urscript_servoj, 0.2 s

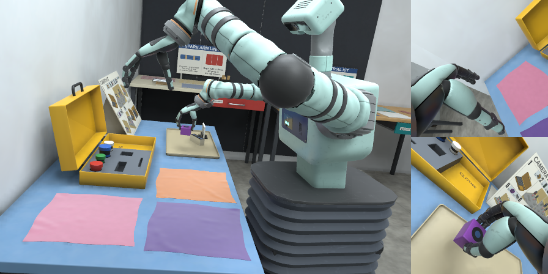R joints -26 73 29 127 76 -74 61, 366 -472 109, 0 0 -100, 97 -25 0, 37, tips 13 14 104, 17 62 105, 3 63 105. L joints 100 60 -52 99 113 -117 98, 547 153 372, 0 0 -100, -100 0 0, 81, tips 13 10 103, 18 -89 104, 3 -90 105. Torso joints 224. Base. Camera 567 955 488, -19 -94 -28, -98 17 11
servoj([-0.4609, 1.2812, 0.5071, 2.2101, 1.3227, -1.2929, 1.0586]) # right
rq_move(139) # right
set_thumb([0.013, 0.014, 0.104]) # right
set_index([0.017, 0.062, 0.105]) # right
set_middle([0.003, 0.063, 0.105]) # right
servoj([1.7422, 1.0452, -0.9130, 1.7328, 1.9683, -2.0404, 1.7053]) # left
rq_move(0) # left
set_thumb([0.013, 0.010, 0.103]) # left
set_index([0.018, -0.089, 0.104]) # left
set_middle([0.003, -0.090, 0.105]) # left
set_torso([0.224])
set_base([0.000, 0.000, 0.0000])

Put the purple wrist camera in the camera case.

servoj([-0.3449, 1.3897, 0.4104, 2.1932, 1.3499, -1.3026, 1.1467]) # right
rq_move(187) # right
set_thumb([0.014, 0.034, 0.099]) # right
set_index([0.017, 0.048, 0.102]) # right
set_middle([0.003, 0.055, 0.103]) # right
servoj([1.7414, 1.0442, -0.9128, 1.7309, 1.9672, -2.0398, 1.7036]) # left
